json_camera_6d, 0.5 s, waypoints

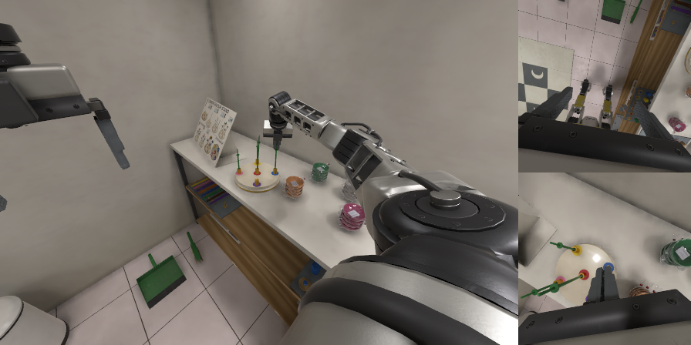R 75 -114 742, 3 55 84, 100 4 -6, 2. L -247 5 222, 0 82 57, 71 -41 58, 110. Base. Head -45 35. Camera 504, 0 -82 -57
{"right": {"position": [0.075, -0.114, 0.742], "rotation": [0.066, -0.837, 0.543, 0.997, 0.038, -0.062], "gripper": 0.002}, "left": {"position": [-0.247, 0.005, 0.222], "rotation": [-0.708, -0.404, 0.579, 0.706, -0.405, 0.580], "gripper": 0.110}, "base": [0.000, 0.000, 0.000], "head": [-0.785, 0.609]}

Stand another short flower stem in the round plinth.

{"right": {"position": [0.075, -0.094, 0.756], "rotation": [0.065, -0.839, 0.541, 0.997, 0.037, -0.062], "gripper": 0.000}, "left": {"position": [-0.248, 0.005, 0.221], "rotation": [-0.708, -0.403, 0.579, 0.706, -0.405, 0.581], "gripper": 0.110}, "base": [0.000, 0.000, 0.000], "head": [-0.782, 0.610]}
